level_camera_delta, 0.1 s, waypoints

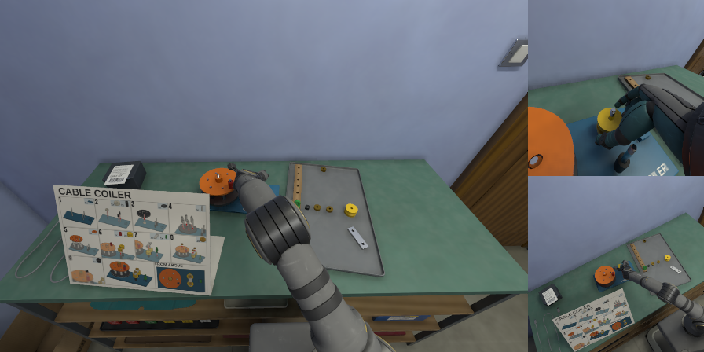R -35 600 622, -31 84 45, 81 -1 59, 38, tips 13 4 104, 12 74 105, 5 37 62. Base. Camera 675, 0 68 74, 100 0 0

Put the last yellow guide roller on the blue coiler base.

R500470500502500501501t500500500i500500500m500500500 B500500500
